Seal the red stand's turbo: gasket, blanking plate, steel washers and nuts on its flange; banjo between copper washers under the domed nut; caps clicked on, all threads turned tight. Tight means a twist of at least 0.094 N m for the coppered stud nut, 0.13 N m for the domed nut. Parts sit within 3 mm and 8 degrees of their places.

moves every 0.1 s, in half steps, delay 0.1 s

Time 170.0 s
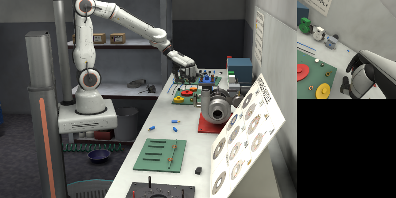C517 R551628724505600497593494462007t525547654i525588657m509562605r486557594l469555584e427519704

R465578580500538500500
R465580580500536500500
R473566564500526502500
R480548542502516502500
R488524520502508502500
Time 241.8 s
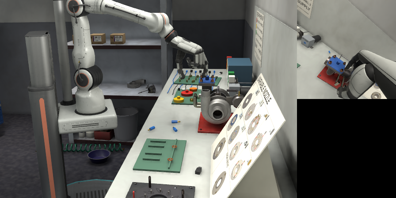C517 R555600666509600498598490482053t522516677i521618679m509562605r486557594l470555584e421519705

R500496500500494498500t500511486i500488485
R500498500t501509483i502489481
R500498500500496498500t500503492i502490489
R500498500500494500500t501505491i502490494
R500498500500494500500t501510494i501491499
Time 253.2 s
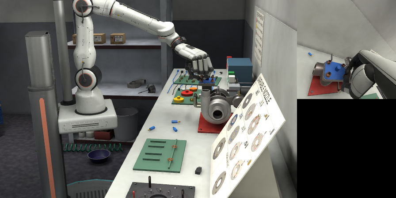C517 R564608667516598485574478436000t524551655i526580657m509562599r486558588l470556580e428519703

R500500504498566500500
R500502504498560500500t502508496i502491495m500500498r499501498l500501498
R500502504498544502500
R500502502500522502500t503510496i502490495m500501498r500501498
R500502502500508502500i501489494l501500499
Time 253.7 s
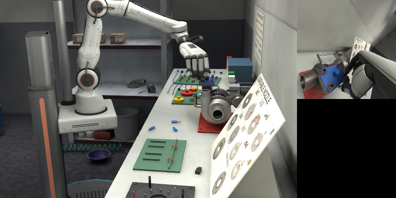C517 R564608667507597478534477409000t522551654i527580657m509562596r486559585l469558577e444521704

hold
Rt504511495i502488493m500500498r500501498l500500499
Rt503507497i502492496m500500499r500500499
Rt500501500i500499500m500500501r500500501l500500501
R500502500t500499500i500501500m500500501l500500501
Rt500498500i500502500r500500501
Rt500497500i500503500
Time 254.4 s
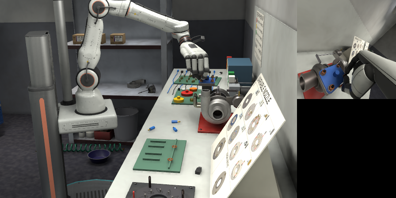C517 R564608667507597478533477408000t522551655i526580657m509563595r486559585l469558577e445521704

Rt500497500i499503500
Rt501495500i499507500m500500503r500499502l501499502
Rt501497500i499505499r500498504l501498504
Rt502499500m500500503r500497505l501498504
Rt501500500m500500503r500498504l501499504
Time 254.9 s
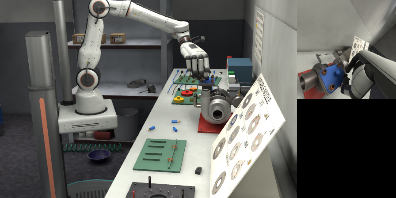C517 R564608667506597478533477408008t523546655i525587657m509563597r486558587l469556579e445521704

Rm500500503r500500503
Rm500500503r500501502l500500502
R498496500m500500503r499501502l500500502
R498492500m500500503
R498488500m500500503r500500501
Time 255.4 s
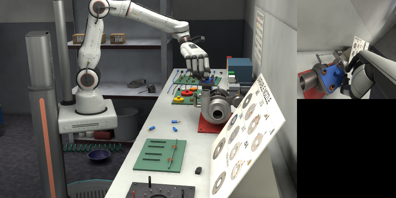C517 R564608667506597478533477408008t524545655i525588657m509562602r486557592l470555584e445521704

R498484500r500500501
R498486500m499500502
hold
R500496498m500500501
R500498498
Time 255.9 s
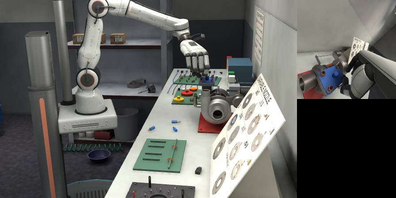C517 R564605667506597478533477408008t524545655i525588657m509562605r486557594l470555585e444521704

hold
R498496500502494500500
R502486502506478502500
R508480506510462506500
R516482514514446510500
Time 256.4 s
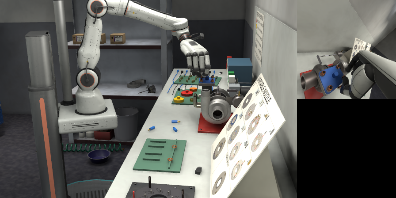C517 R564604668507598481540479411008t524545655i525588657m509562605r486557594l470555585e442520704

R522488520518438512500
R524492520516438510500
R526494518514444508500
R524496516510450510500
R524496516508452510500
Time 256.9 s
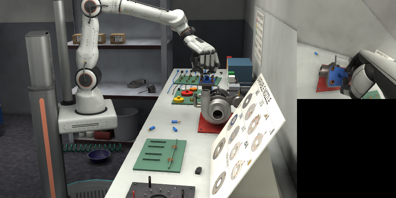C517 R570602673501600496581497441008t524545655i525588657m509562605r486557594l470555585e438520702

R524498520508450510500
R524498520508448512500
R526500522506446516500
R526502524504442518500
R526510526502436518500
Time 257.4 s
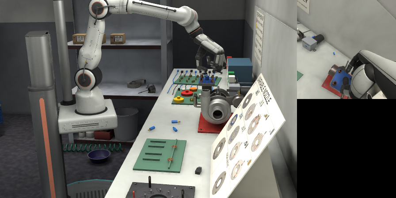C517 R576602678488599500598511485008t524545655i525588657m509562605r486557594l470555585e450522699

R524518524502438518500
R514528514502462512500
R502528506
R496516500
R498506500
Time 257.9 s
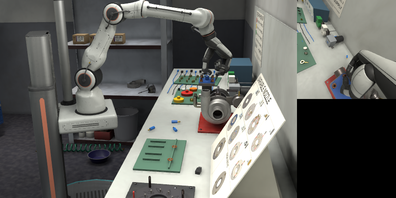C517 R581608683477597493594524525008t524545655i525588657m509562605r486557594l470555585e465528695

hold
hold
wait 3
R496498500
hold
hold
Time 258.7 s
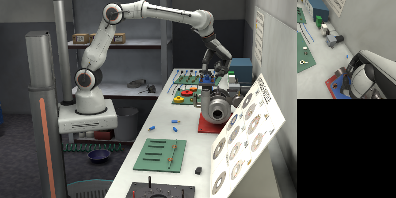C517 R581609683477597494594524524008t524545655i525588657m509562605r486557594l470555585e465528695

hold
Rt501505500i501495500
hold
Rt500504500i500495500
Rt500503500i500495500
Rt500498500i501495500
Rt500497500i501495500
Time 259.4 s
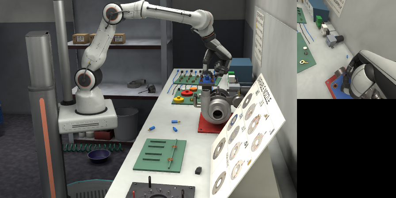C517 R581609683477597494594524524000t524550655i526581657m509562605r486557594l470555585e464528695

Ri501495500
Rt500502500i500498499
R496498500t501508497i501494496m500500497r500501497l500501497
Rt501514494i502489492m500499495r500500496l501500496
Rt502516492i503485490m500500495r500500496l501501496
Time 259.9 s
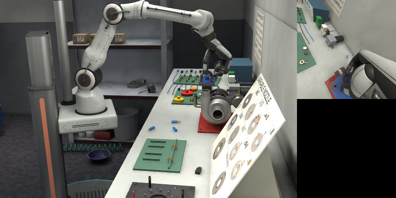C517 R581609683477597494594524524000t525550654i526579657m509562605r486557593l470556584e465528695

Rm500500495r500500496l501501496
Rt502516492i503483490m500500495r500500496l501501496
Rm500500496r500501496
R496498500500510500500m500500496r500501496l500501497
R496498498500526500500m500500496r500501496l500501497
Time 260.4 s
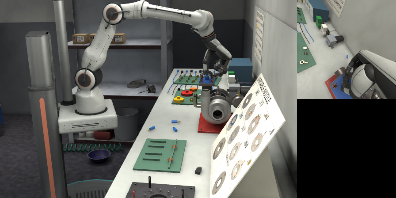C517 R581609683477597494594524524000t524551654i526579657m509562596r486557585l470557577e464528695

R496498498500542500500m500500496r500501496l500501497
R496498496500556500500m500501496l500501497
R494498496500564500500r499502498
R494498496498568500500
R494498498498570500500m500501499r499502499l500501499
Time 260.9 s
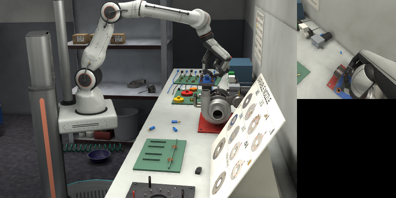C517 R581609683477597504596524485000t524551655i526579657m509563590r486559581l469559573e461527697

R492498498498572500500
R492498498498576500500
R492498498498584502500
R492498500498580502500
R492498502498570502500
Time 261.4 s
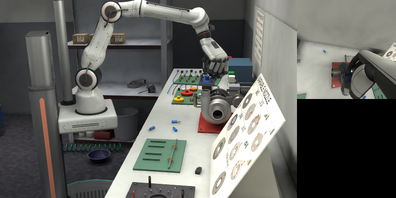C517 R580608682487597519558523422000t523550655i526579657m509564589r485560580l469560572e463527701

R494498502498546502500
R496500502498520502500
Rt506517491i503484491r500501499
hold
Ri503485492
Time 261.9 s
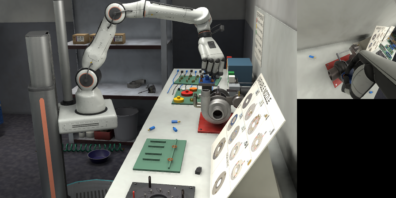C517 R580608682492598520534522408000t522550655i526578657m509564589r486561580l469560572e465528702

Rt502508496i501493496
Rt500499500i500499500r500499500
Ri500501500
Rt500498500i500502500
Rt500497500i500503500
R498498502t500496500i499504500
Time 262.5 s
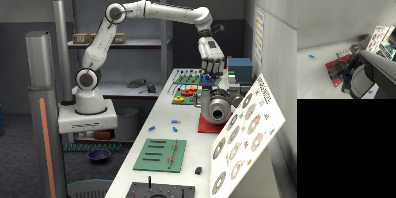C517 R580608683491598520534522409002t522549655i526580657m509564589r486560580l469560572e466529702

Rt501496500i499508500m500499507r500500504l500499502
Rt502498500i499506500m500497510r500498505l501497507
Rm500498511r500500507l501498505
Rm499500508r500499506l501498507
Rm500500503r500500505l501499506
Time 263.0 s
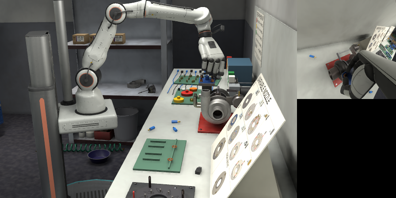C517 R580608683491598520534522409008t523545655i525588657m509561599r486559585l469557577e466529702

Rt501501500m500500503l501499505
R498496500m500501503r500500503
R498490500l500499502
R498486500r500499502
R498484498r500499502
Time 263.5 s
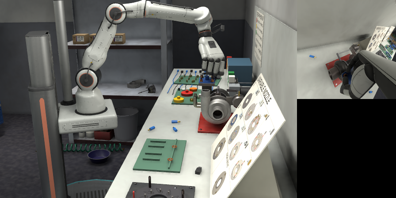C517 R580608683491598520534522409008t524546655i525588657m509562605r486559592l470556584e466529702

R498486498
Rr500499501
hold
hold
R498490498500486500500
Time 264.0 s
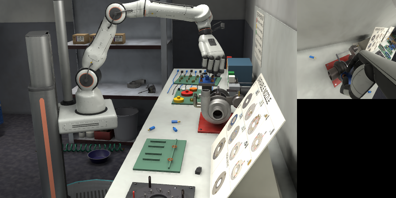C517 R580605683491598520534522409008t524546655i525588657m509562605r486557594l469555585e466528702

R498482496500470500500
R496480484502448500500
R496484474502432500500
R496490468500428498500
R496494470500428498500
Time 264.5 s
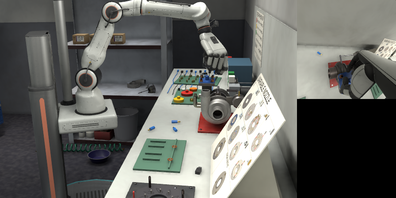C517 R579602680483597517564523427008t524546655i525588657m509562605r486557594l469555585e462527700

R496498472502434498500
R496498472502438498500
R496498472502440498500
R496498474502442498500
R494502476502442498500
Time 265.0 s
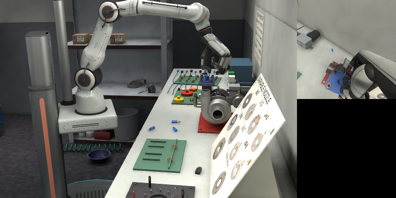C517 R578602672476597504595524478008t524546655i525588657m509562605r486557594l469555585e460526695

R494504478502442498500
R494510480502444498500
R496518484500450500500
R496524492500470500500
R496526498
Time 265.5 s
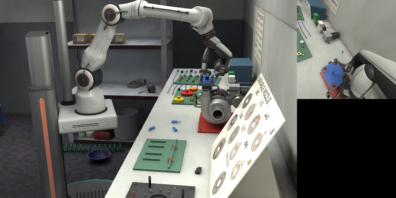C517 R577604665478597493593523529008t524546655i525588657m509562605r486557594l469555585e465529690

R496516500502498500500
R498506500
hold
hold
hold
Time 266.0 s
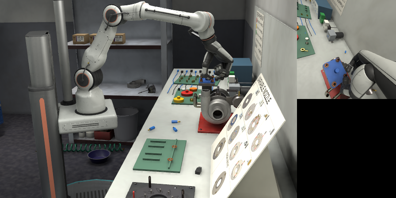C517 R577608665478597492591523534008t524546655i525588657m509562605r486557594l469555585e466530689

Rt500505500i501495500
hold
Ri501495500
Rt500503500i500495500
Rt500503499i500495500
Rt500498499i500495500
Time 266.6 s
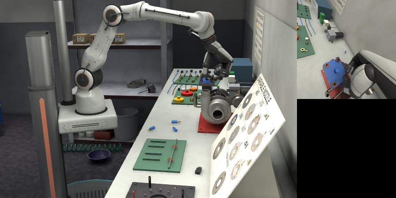C517 R577608665478597492591523534000t524551655i526581657m509562605r486557594l469555585e466530689

Ri501494499
Rt500503499i500497498l501501499
Rt501510496i502492495m500500497r500501497l501501497
Rt502516493i503487491m500500495r500500496l501501496
Rt502517492i503484490r500500496l501501496
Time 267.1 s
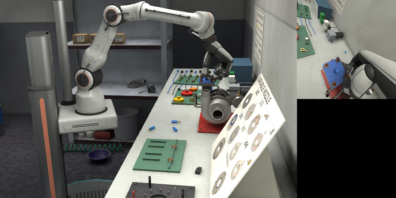C517 R577608665478597492591523534000t524551655i526579657m509562603r486557592l470556583e466530689

Rm500500495r500500496l501501496
Rm500500496r500500496l501501497
Rm500500496r500501496l500501497
R498498500500510500500m500500496r500501496l500501497
R498498500500528500500m500500496r499501496l500501497
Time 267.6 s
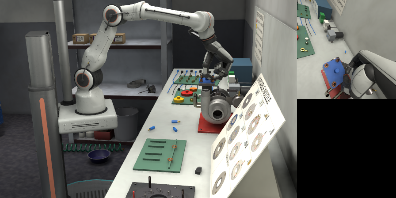C517 R577608665478597493592523532000t524551655i526579657m509562595r486558585l470558577e466530689

R496498498498546500500m500500496r499501496l500501497
R496498498498558500500m500501496l500501497
R496498498498566500500r500502498
R494498498498568500500
R494498498498570500500i503484491m500501499r500502499l500500499
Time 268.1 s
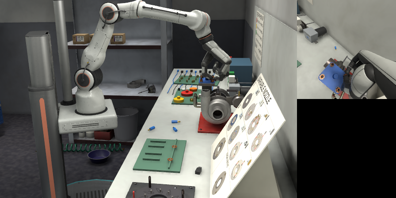C517 R577608665477597505595524480000t524551655i526579657m509563590r486560580l469559573e461527693

R494498498498572500500
R494498498498574500500
R492498498498578500500
R492498500498576500500
R492500500498566502500
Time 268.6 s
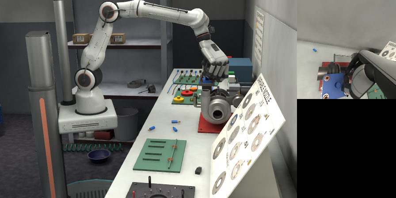C517 R577608665485597517565523427000t523551655i526579657m509564589r486561580l469559572e460526696

R494500500498546502500
R496500502498522502500t505518491r499501499
hold
hold
Rt504514493i502488494
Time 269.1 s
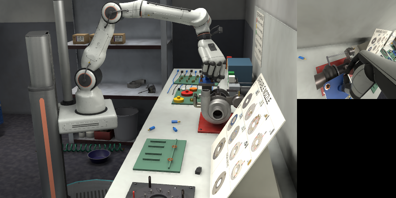C517 R577608665490598520542522412000t522551655i526579657m509564589r485561579l469559572e463527697

Rt501505498i501496498
Rt500499500i500501500
Rt500498500
Rt500497500i500502500
Rt500497500i500503500
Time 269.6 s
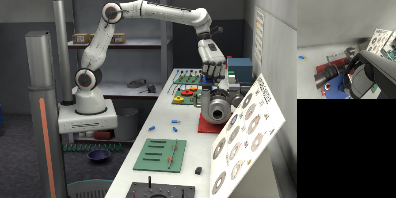C517 R576608665489597520542522412002t522549655i526581657m509564589r485561579l469559572e463527697

Rt500495500i499507500m500499502r500499502l500499502
Rt502495500m500499508
Rm500497511r501497508l501497507
Rt503497500m500498510r501498505l500498505
Rt503498500m500500503r501498509l501497505
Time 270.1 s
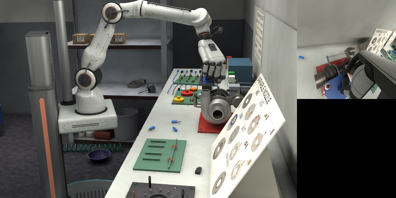C517 R576608665489597520542522412009t523545655i525588657m509561599r486559585l469557577e463527697

Rm500500503r500499507l502498504
R498498500m500500503l502499504
R498494500t501500500r499500503
R498490500m499501503l500501502
R498484500t499502500
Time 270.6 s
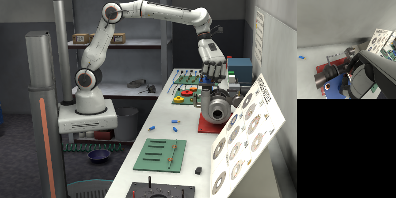C517 R577608665489597520542522412010t526543654i525588657m509561604r486557593l470555583e463527697

R496484500l500501501
R496488500i500499499
R498494500l500500501
hold
hold
R496488506496486498500
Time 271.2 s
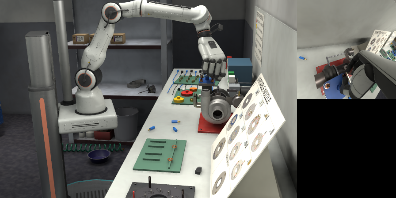C517 R576605665489597520542522412008t525545655i525588657m509561605r486557594l470555585e463527697

R492478514490466494500
R484478532484444486500
R476486550482426480500
R472492558482418476500
R472496552486420474500
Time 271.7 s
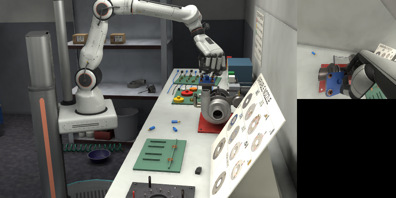C517 R574602671492600505574509434008t525545655i525588657m509561605r486557594l470555585e449522700

R474498544492432476500
R478498532498446478500
R482500524500458482500
R486502518502466486500
R488504516502470488500
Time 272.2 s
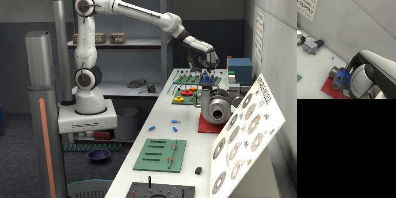C517 R570602681511599497598488486008t525545655i525588657m509561605r486557594l470555585e430519702

R490506512502472490500
R492510510504474492500
R494514506504476492500
R496522504504486494500
R498524502
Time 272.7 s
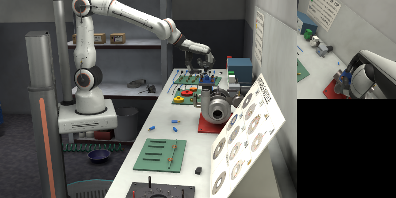C517 R568604685520598501597480512008t525545655i525588657m509561605r486557594l470555585e428519703

R498518500
R498508500500500500500
hold
R500498500
hold
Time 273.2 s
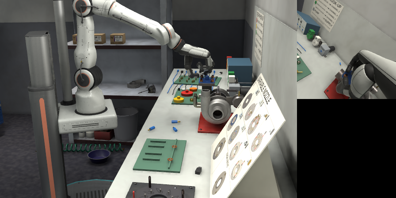C517 R568608685522598503597478514008t525545655i525588657m509561605r486557594l470555585e429519702

hold
Rt499502500i500497500
Rt500505500i501495500
hold
Rt500504500i500495500
Ri500495500
Rt500502500i500495500
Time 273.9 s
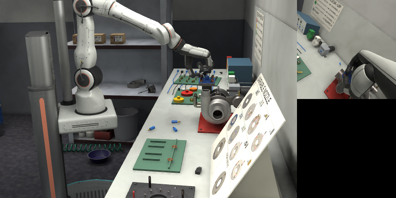C517 R568608685521598503597478514000t524550655i526582657m508562605r486557594l470555585e429519702

Rt500503500i501494500
Rt500499500i501494500
Rt501503498i501496497m500500499r500500498l501500499
Rm500500497r500500497l501501497
Rm500500496r500500496
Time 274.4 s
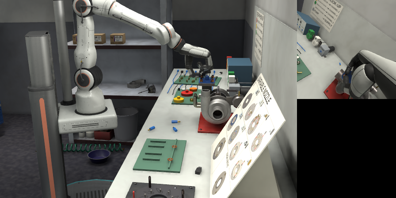C517 R568608685522598503597478514000t524551655i526579658m509562605r486557594l470555585e429519702

Rt500504498i500495497m500500496r500501496l500501497
R498500500500502500500m500500497l500500498
R498500500500510500500t501505498i501493497m500500497r500501497l500500498
R498500500500518500500
R496500500500522500500t501507498i501492496m500500498r500500498l501501498
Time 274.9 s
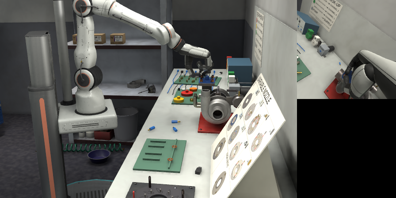C517 R568608685521598502597479511000t524551654i526580657m509562599r486558588l470556580e429519702

R496500500500524500500
R498500500498524500500t501508497i502491495m500501498r500501498l500501498
R498502500498522500500
R498502502500520500500t501509496i502489494m500500498r500501498
R498502502500518500500
